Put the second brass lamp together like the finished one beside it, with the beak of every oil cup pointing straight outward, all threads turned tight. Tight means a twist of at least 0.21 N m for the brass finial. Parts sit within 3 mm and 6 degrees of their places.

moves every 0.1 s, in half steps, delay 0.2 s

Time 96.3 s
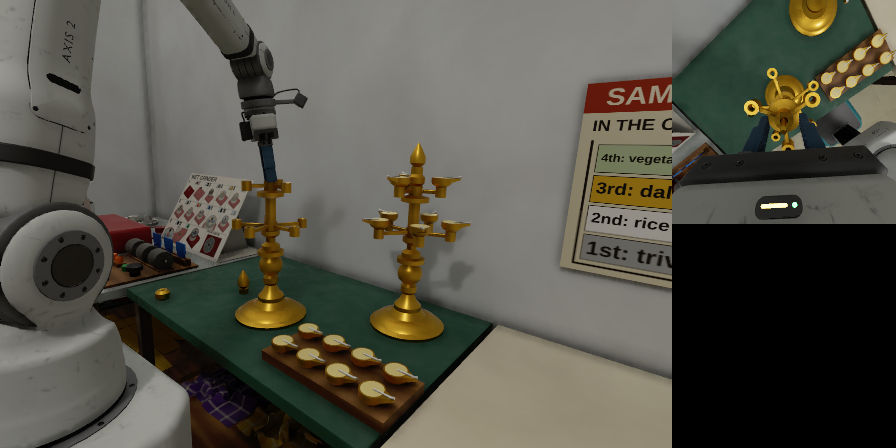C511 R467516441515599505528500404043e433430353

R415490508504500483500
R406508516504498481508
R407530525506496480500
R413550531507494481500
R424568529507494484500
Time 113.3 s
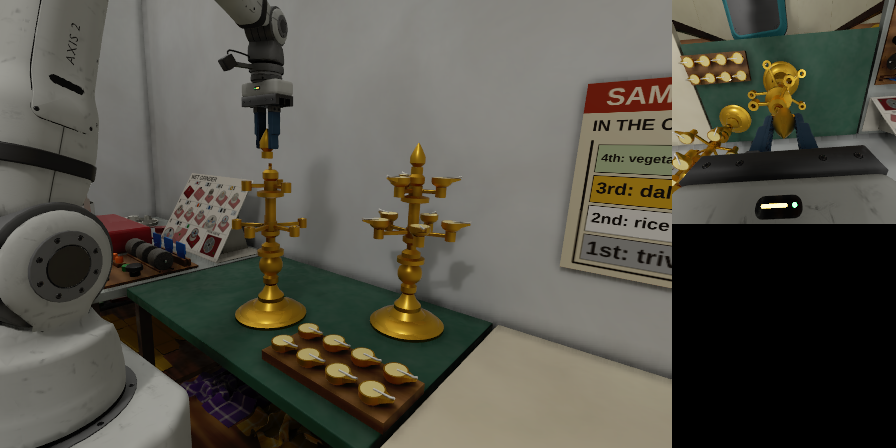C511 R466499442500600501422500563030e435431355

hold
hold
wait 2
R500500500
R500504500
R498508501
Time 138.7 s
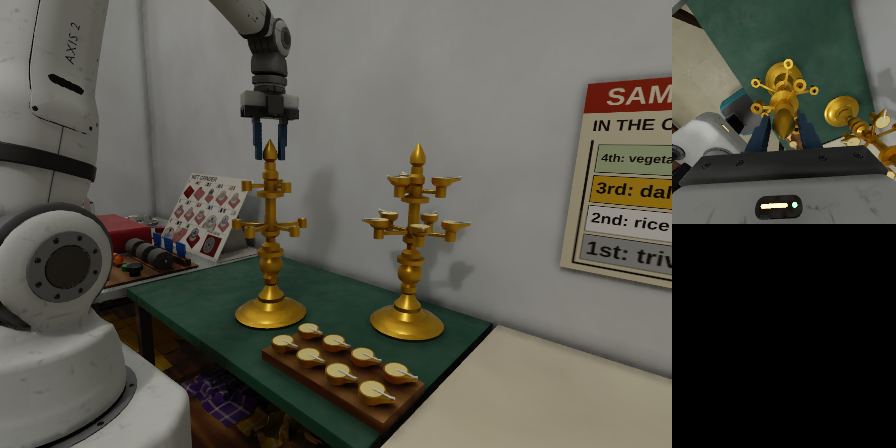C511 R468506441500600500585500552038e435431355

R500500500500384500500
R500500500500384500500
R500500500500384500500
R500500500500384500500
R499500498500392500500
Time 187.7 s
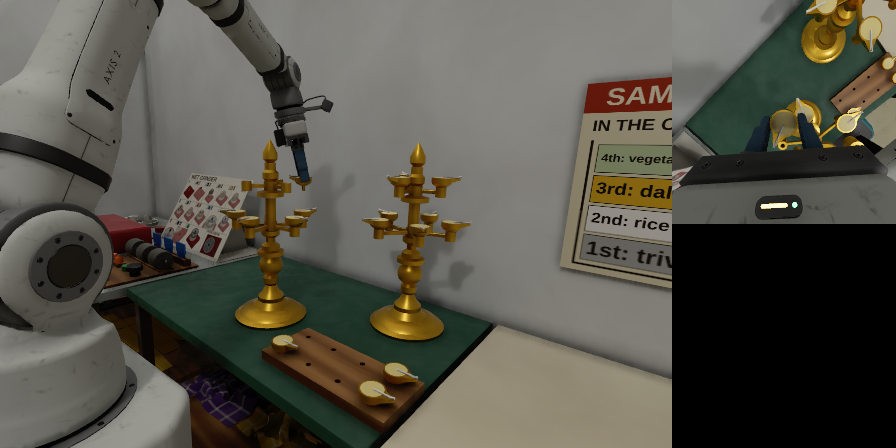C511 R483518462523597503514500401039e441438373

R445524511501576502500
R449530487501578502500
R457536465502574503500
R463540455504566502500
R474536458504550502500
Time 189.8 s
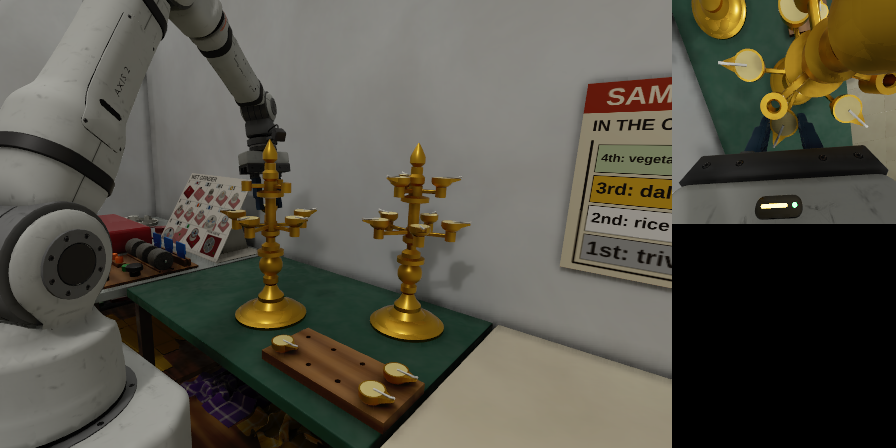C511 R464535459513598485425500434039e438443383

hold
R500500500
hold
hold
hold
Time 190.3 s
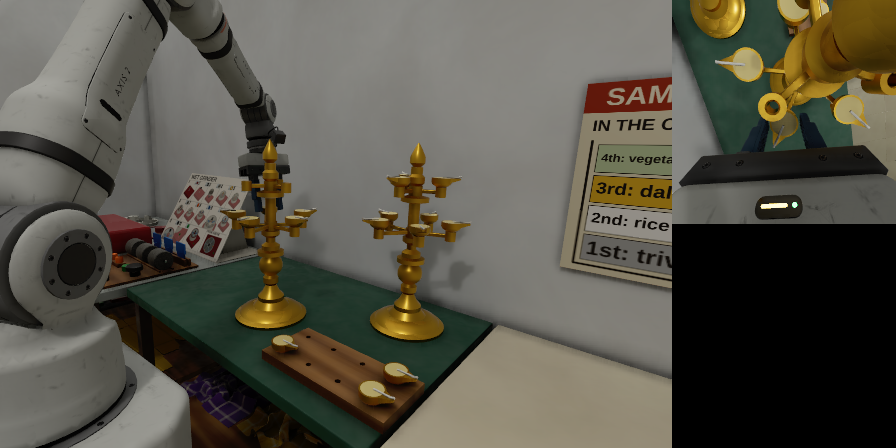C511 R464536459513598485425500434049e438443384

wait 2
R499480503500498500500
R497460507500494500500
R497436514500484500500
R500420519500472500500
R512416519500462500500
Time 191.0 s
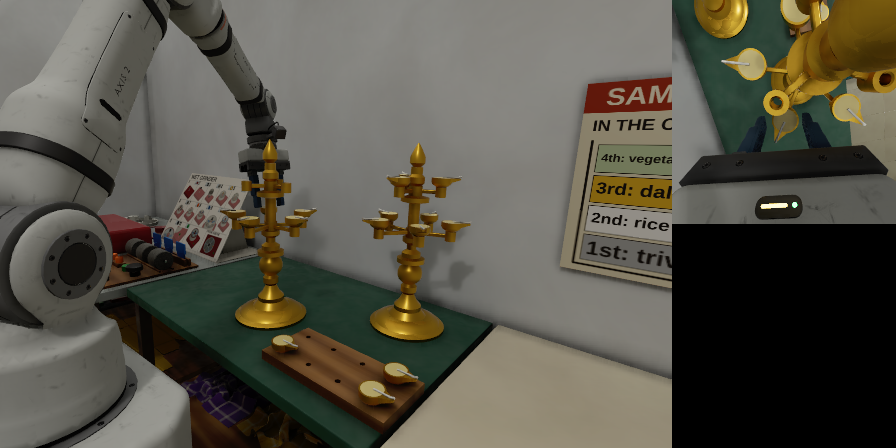C511 R464532459513598486426500433052e437442383

R522424512501454502500
R537444503501452502500
R549462491501450502500
R565484476500444500500
R578502463500440500500
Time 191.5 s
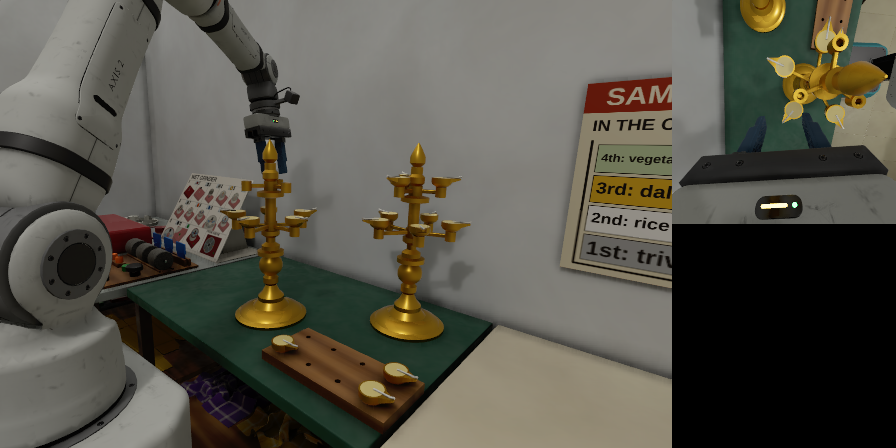C511 R468513463517598491453500412052e437440379

R583520451501438502500
R579532441499438503500
R571540432500440500500
R562546426500440500500
R551550419500440500500
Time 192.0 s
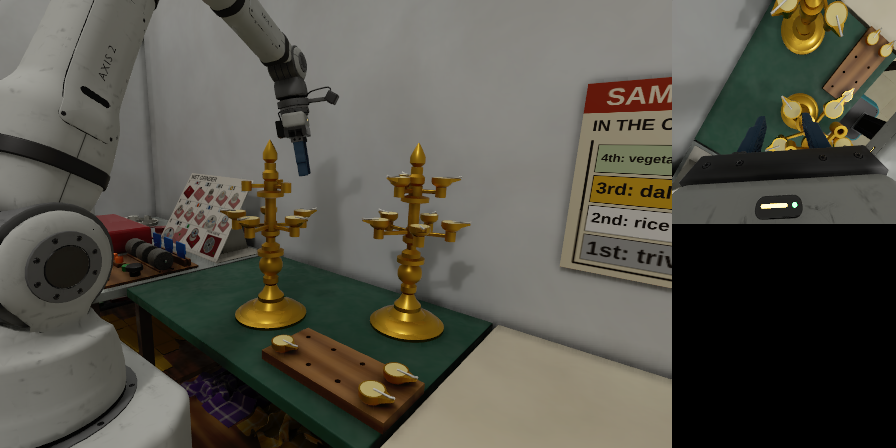C511 R487515453518598501504500400052e442436369

R544552416499442498500
R538552417501444497500
R535554419502446499500
R533552425500448500500
R533552428499452498500
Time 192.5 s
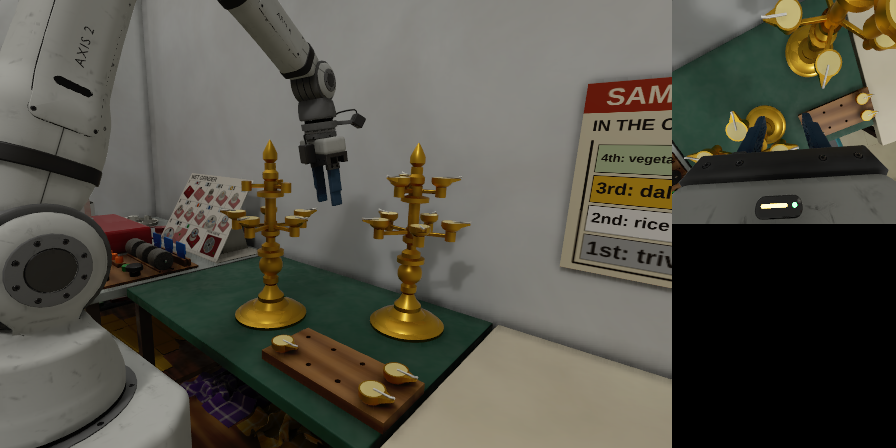C511 R500528432516598510554500416052e443432356

R530550432499454498500
R531550433500454500500
R531548436500454500500
R532550438500456500500
R532548438499456498500
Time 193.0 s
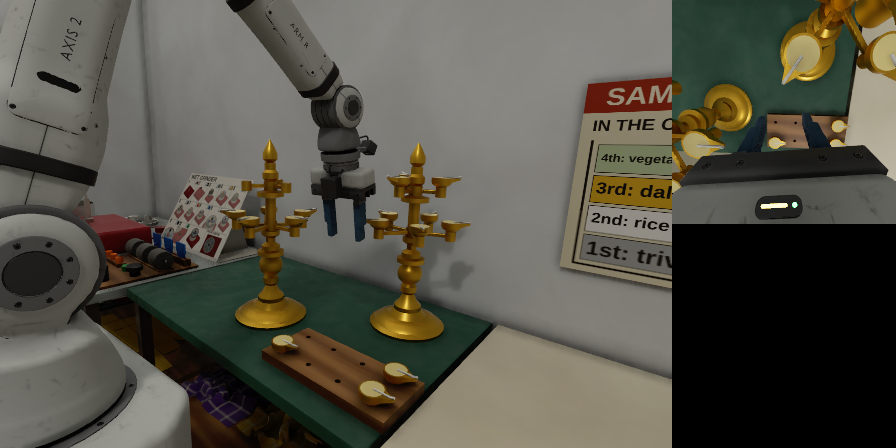C511 R509542413510598516584500446052e447432351

R531550436499456498500
R531550436500454500500
R530552434500454500500
R534552434500452500500
R535554431500452500500
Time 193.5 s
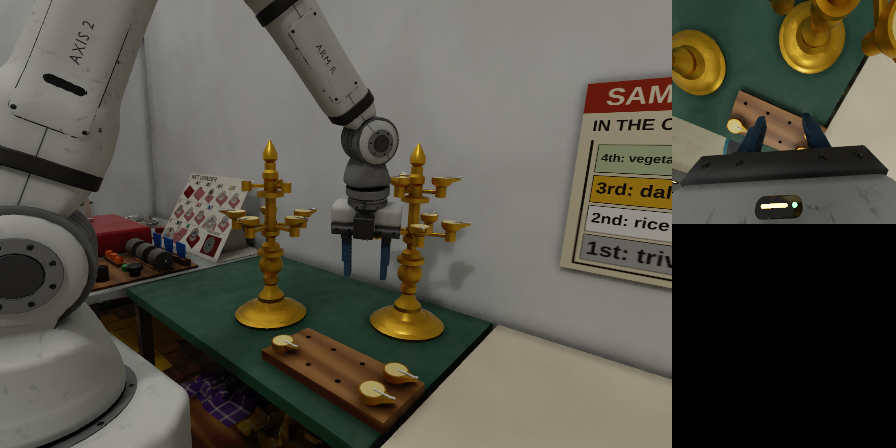C511 R517555397503598519599500483052e457434351

R531552433502454499500
R528548440502458499500
R521536454499466498500
R515526467499476498500
R508512483499488498500
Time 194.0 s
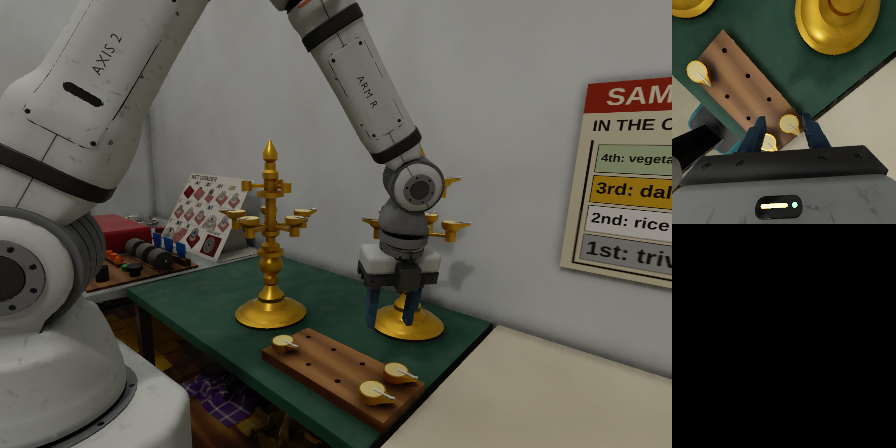C511 R526568380495598520597500524052e472440348

R503502493500496500500
hold
hold
R501518502
R499538503
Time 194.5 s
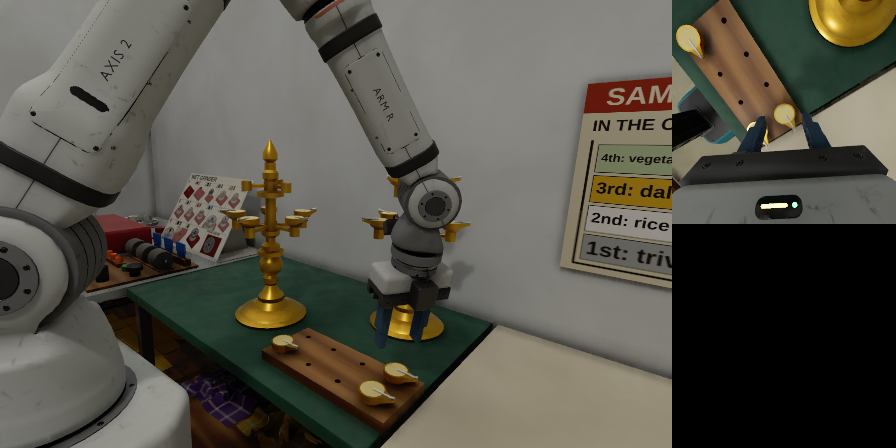C511 R528572375493598519594500535052e476442348

R500554500
R500554500
R499546498
R500532500
R500516500
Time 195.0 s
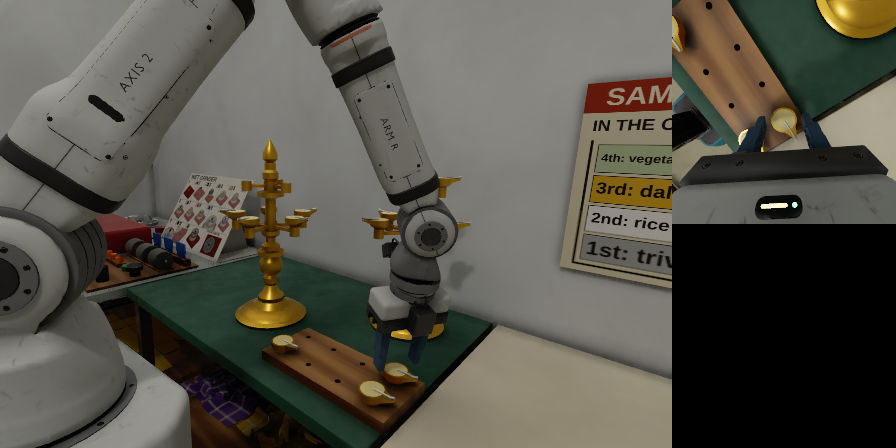C511 R528583376493598519594500535052e483447350

hold
hold
R499498498500500500476
hold
hold
hold
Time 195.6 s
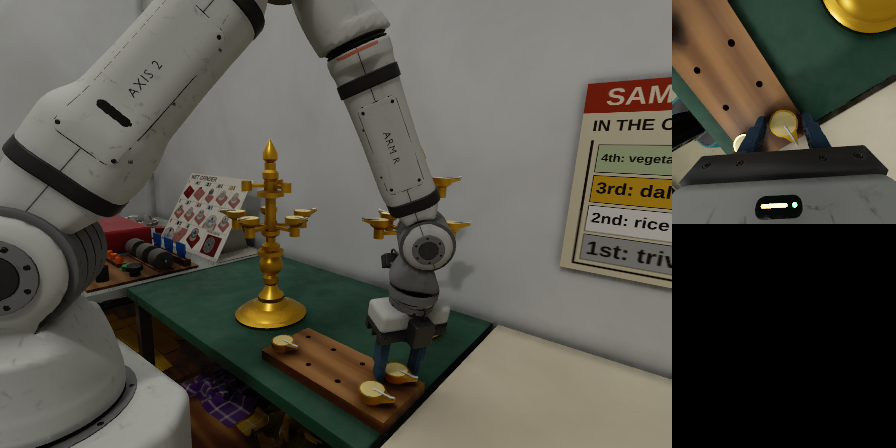C511 R528586375493598519594500535052e486449351

hold
hold
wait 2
R499480503
R498458504
R486434516
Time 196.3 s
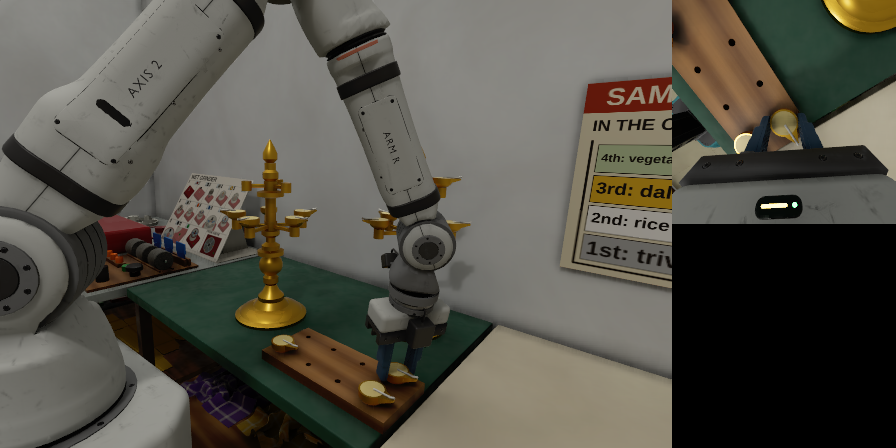C511 R528586375493598519594500535038e486449351

R473422529
R460416546
R452416556
R447418562
R445418563
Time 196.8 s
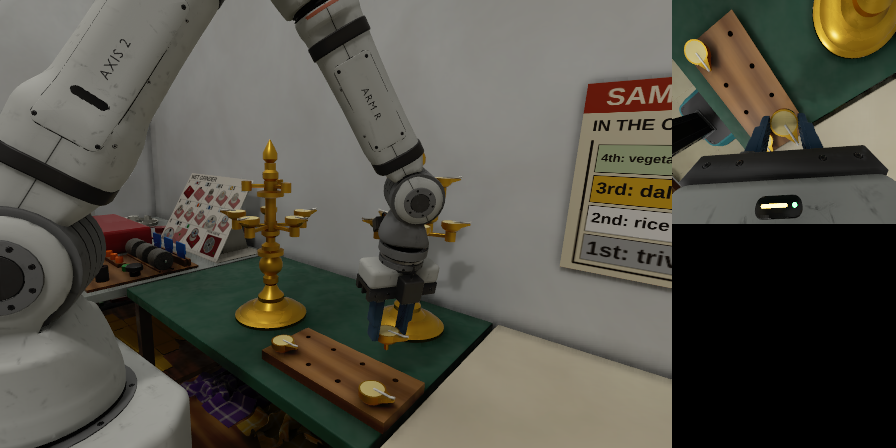C511 R523569381493598519594500535038e472440350

R445418563
R445420563
R443420564
R444420565
R444422565501498502500
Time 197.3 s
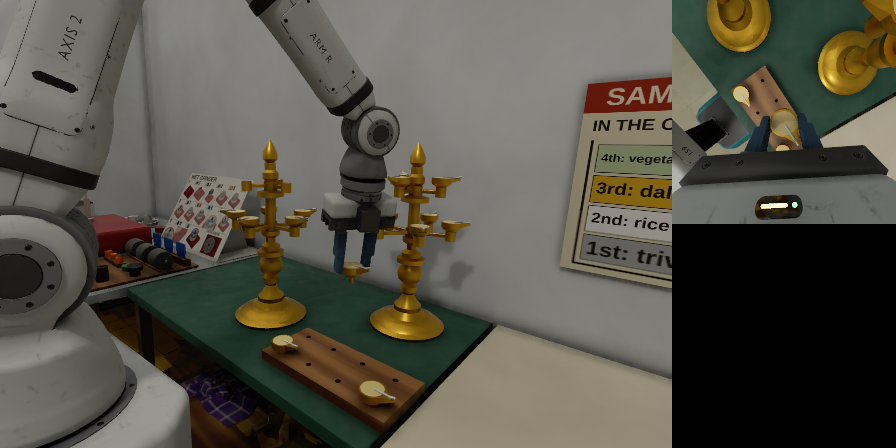C511 R508548397493598518594500535038e451432348

R444422565
R444422565
R443420564
R444424565
R444428565
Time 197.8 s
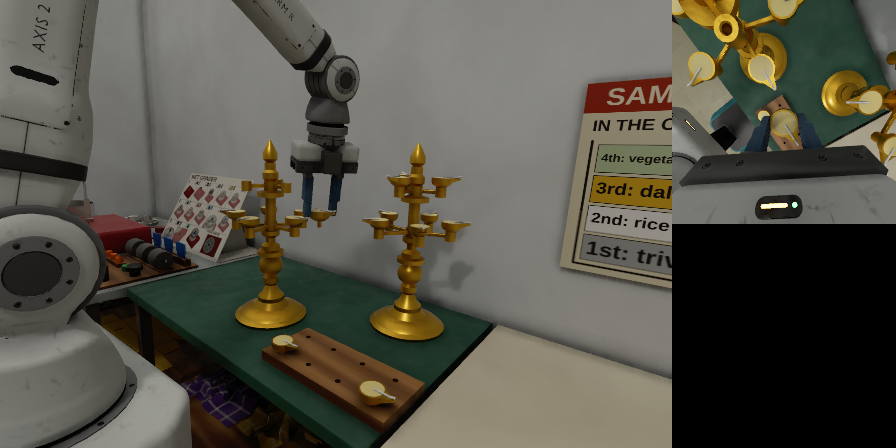C511 R494527414493598518594500535038e439429344

R448440561
R455454549
R468474536
R480490522
R490500511
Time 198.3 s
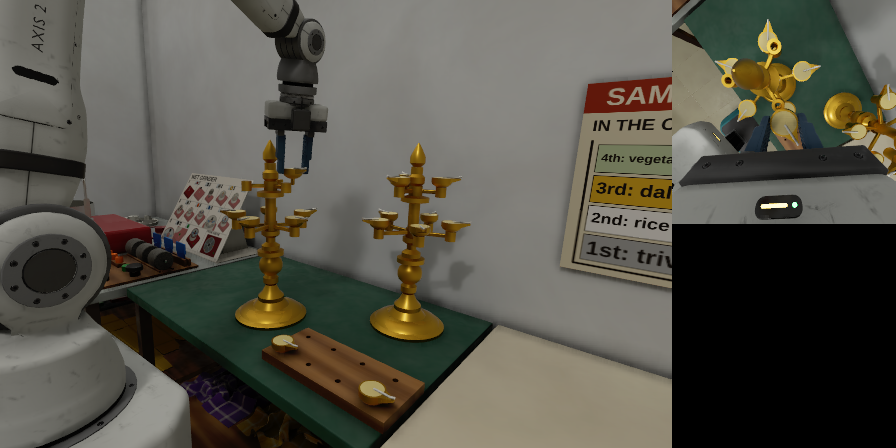C511 R480510430493598519594500535038e435429344

R498500504
hold
hold
hold
R500504500
R500508500
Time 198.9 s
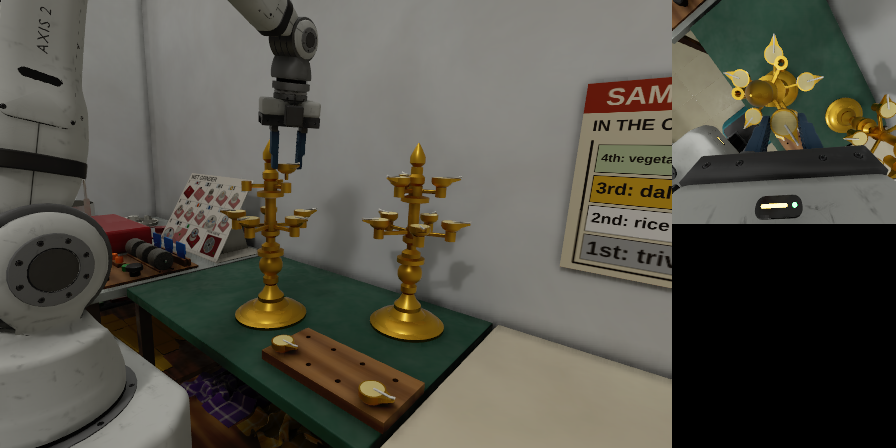C511 R477509433492598519594500535038e435429345

R500510500
R500510500
R500510500
R500512500
R500512500
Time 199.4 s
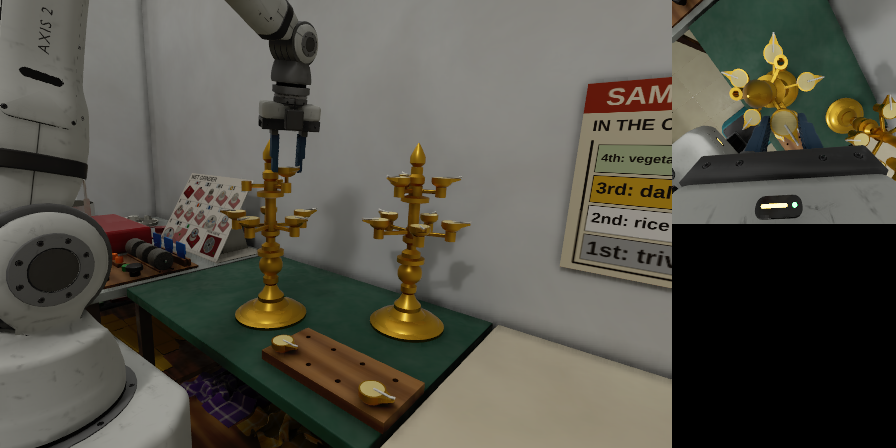C511 R477511433492598519594500535038e435429346

R500510500
hold
R500502500499500498513
hold
hold
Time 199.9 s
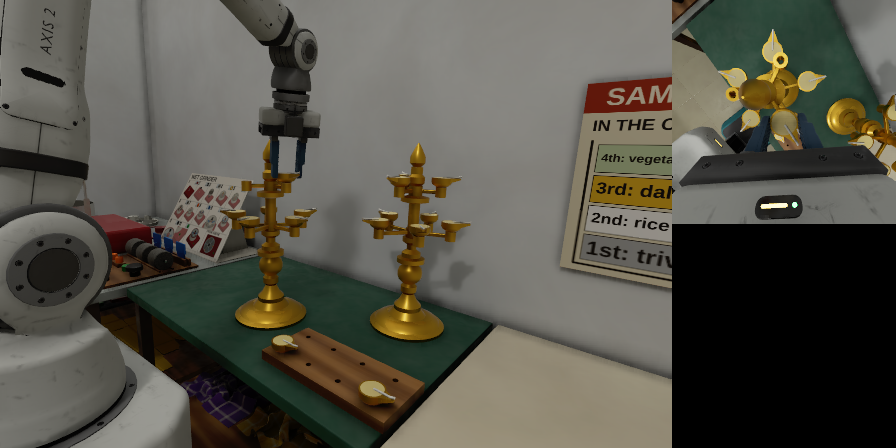C511 R477514433492598519594500535038e435429346

hold
hold
hold
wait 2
R505484492500498500500
R511472484500496500500
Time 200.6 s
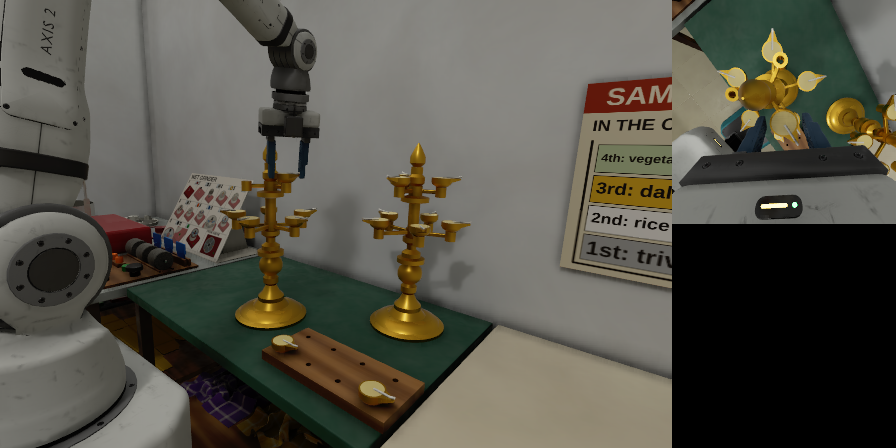C511 R477514433493598518594500535051e435429346

R523474469501494502500
R532490457501490502500
R541516441500486500500
R545540429500484500503
R546558422500484500500
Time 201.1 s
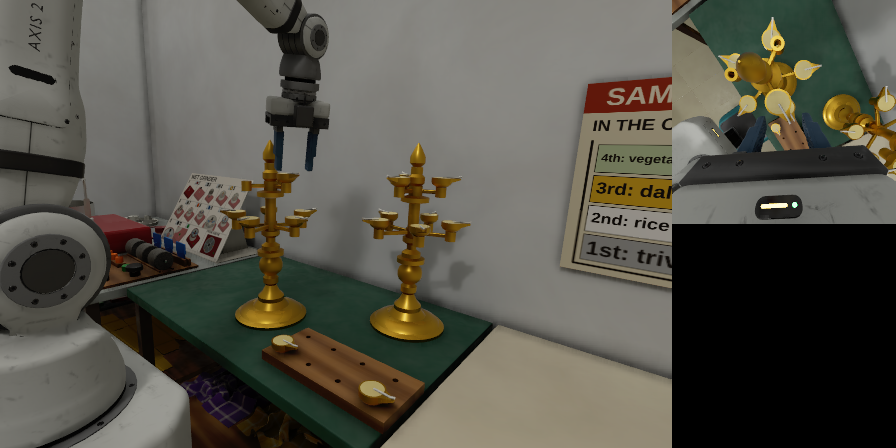C511 R482510426491598519591500541051e435429343

R541568422500486500500
R538574425499486498500
R538576425499486498500
R541576425499486498500
R542576427499486498500
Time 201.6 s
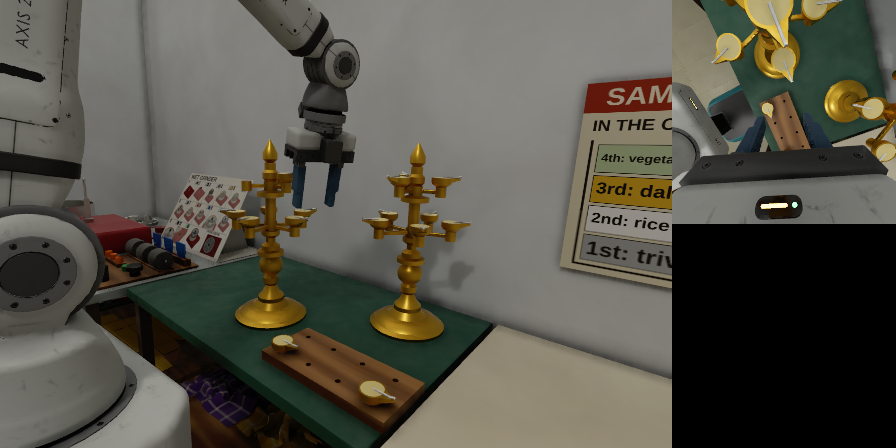C511 R493527406489598517585500553054e437429341

R540576428499486498500
R539576426499486498500
R539576426499486498500
R540578428499486498500
R540578428499486498500
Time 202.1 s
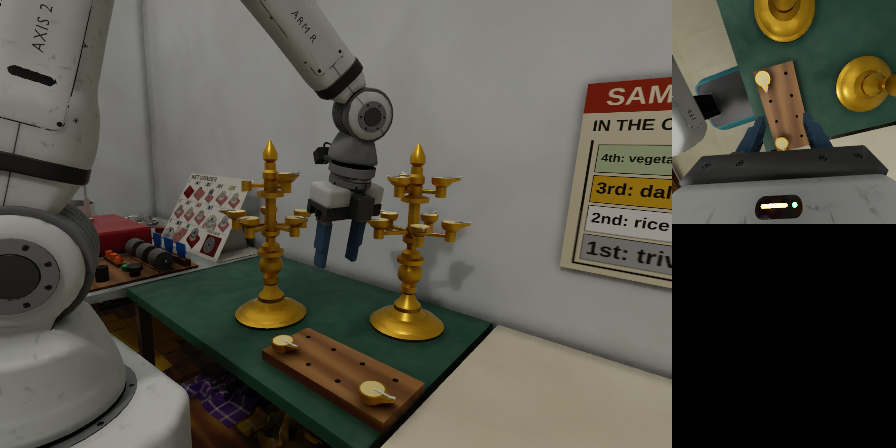C511 R504547387487598516577500563054e446430343

R540576428498486501500
R536568433498488501500
R532560442499490498500
R523546457499492498500
R516532469499494498500
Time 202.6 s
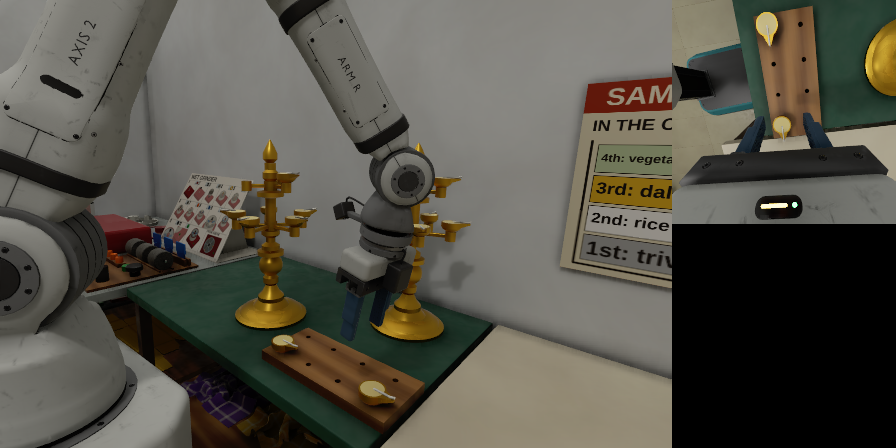C511 R514566369485598514569500572054e465436344

R509516485
hold
hold
hold
hold
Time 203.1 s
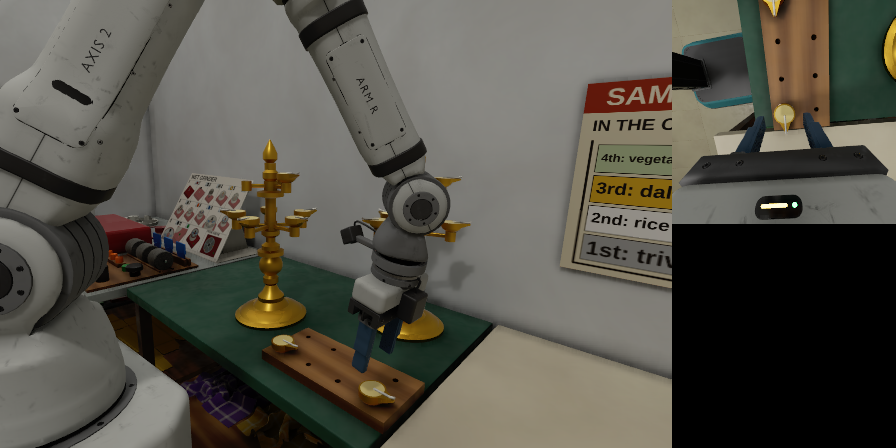C511 R517572363485598513567500575054e472439343

R499518498
R499538498500498500500
R500552500
R500552500
R500544500
R500532500
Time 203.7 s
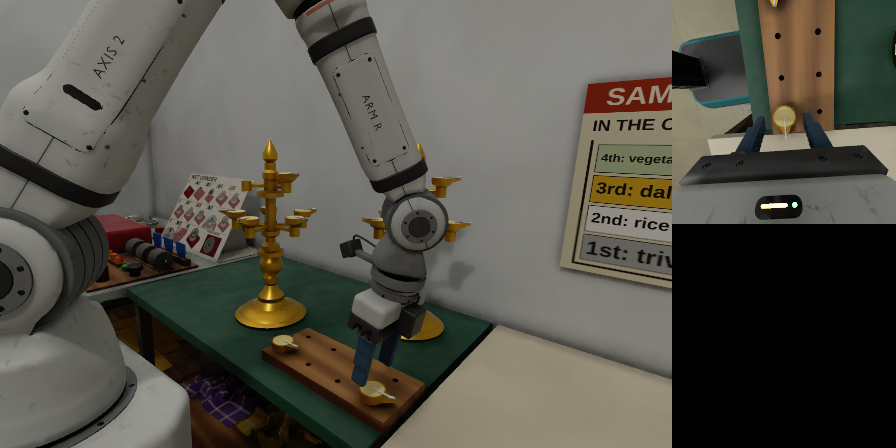C511 R517578363485598513566500575054e477442345

R500516500
hold
R500500500
R500500500500500500473
hold
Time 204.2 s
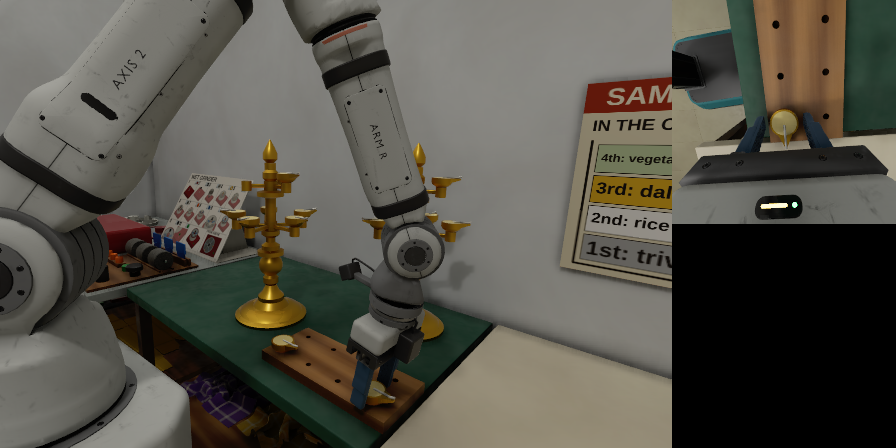C511 R517586363485598513566500575054e483446346

hold
hold
hold
hold
hold
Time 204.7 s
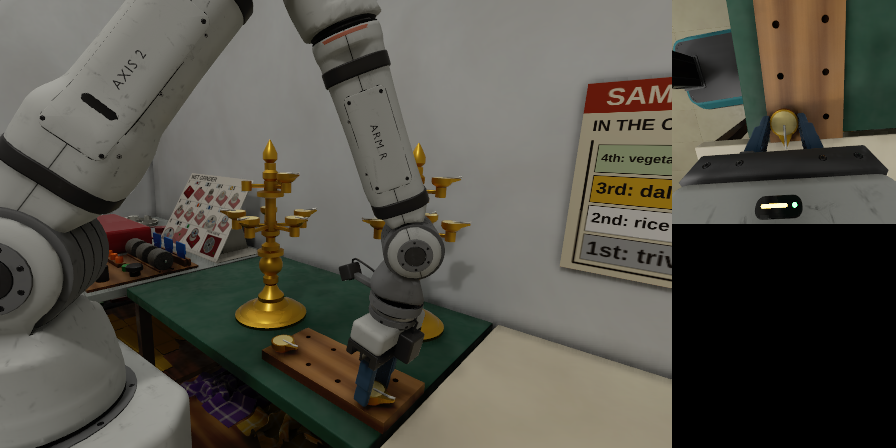C511 R517586363485598513566500575039e483446346

hold
R498480501
R498458504500502500500
R486440516500512500500
R472432531500526500500
R458426550500540500500
R448424563500550500500
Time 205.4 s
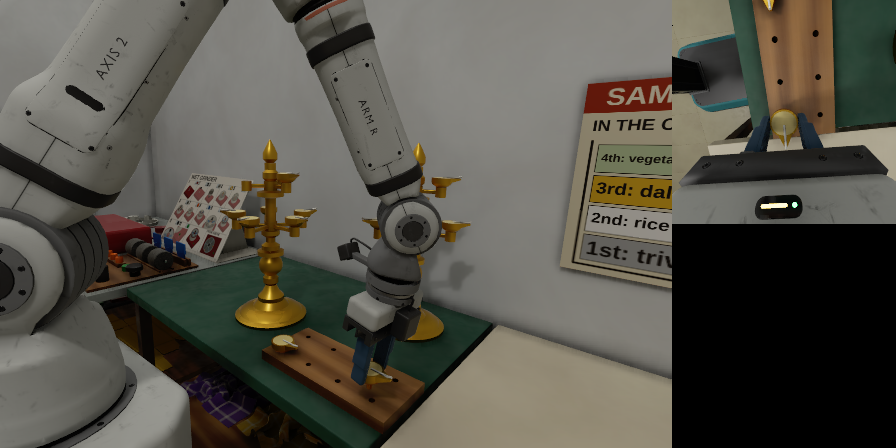C511 R515577365486598514570500571039e477442345

R444426568500554500500
R442430569501554502500
R444434565501554502500
R448436563501552502500
R450440560501550502500
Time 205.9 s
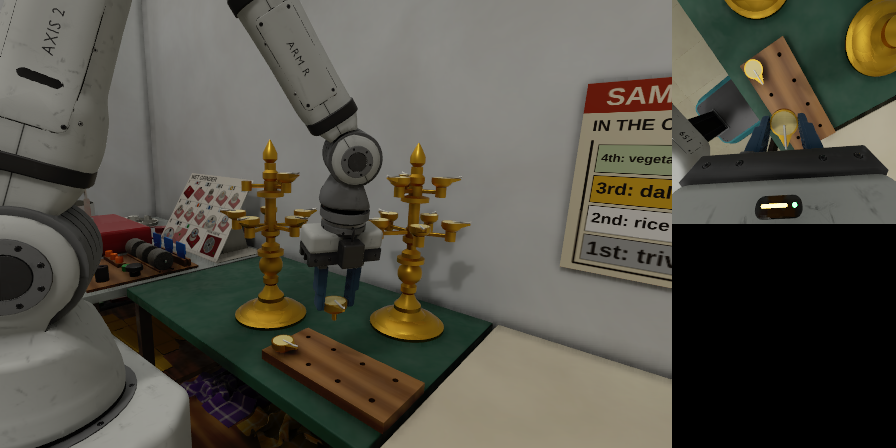C511 R501558382494598518594500533039e452432344

R452444558500548500500
R454446555500546500500
R456446554501544502500
R457448553503544501500
R457450553503544501500
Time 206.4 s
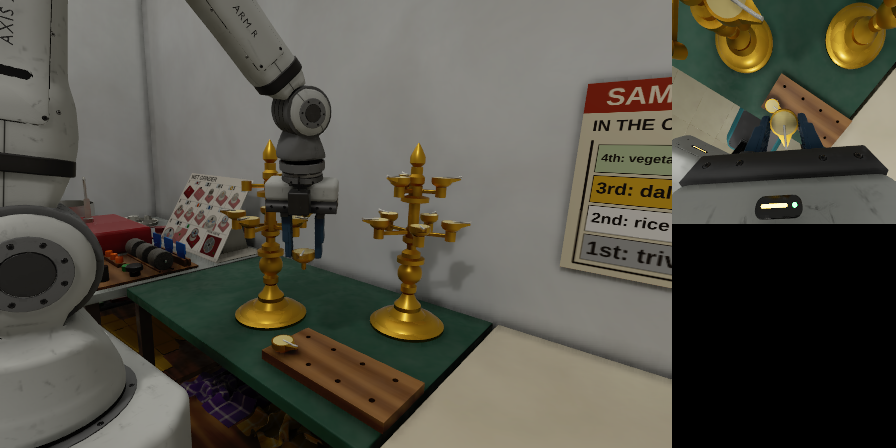C511 R488543397502598519600499490039e434428338

R455450552501544502500
R455450549501544502500
R456450551500544500500
R455450552500544500500
R451448554500546500500
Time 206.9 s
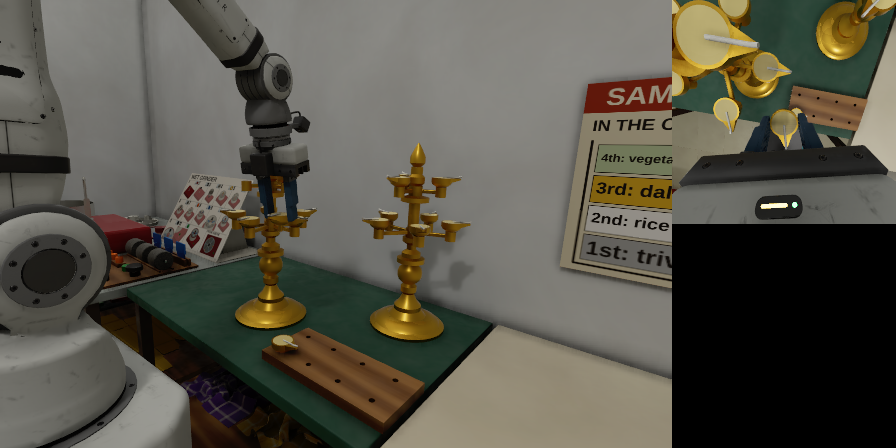C511 R477530410510598518588500453039e427428332

R451446557500550500500
R449446562503552501500
R451446566503554501500
R455454564500550500500
R463462558500544500500
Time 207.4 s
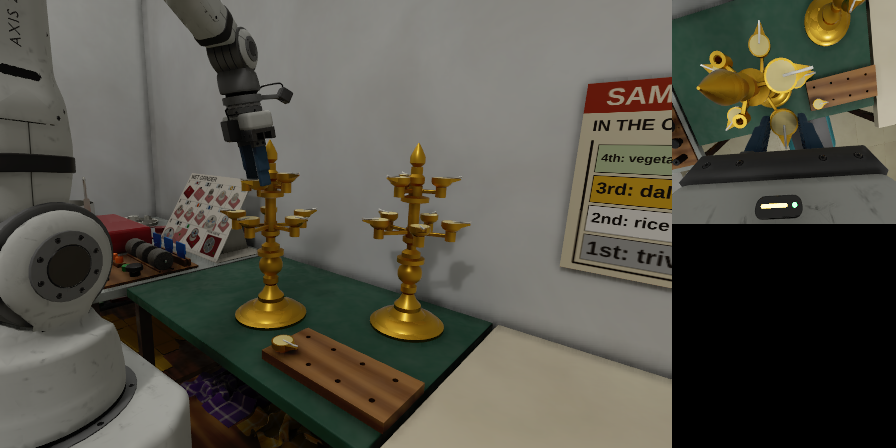C511 R464516425517598512560500420039e428428333

R475480544501534502500
R484492527501522502500
R491500512
hold
hold
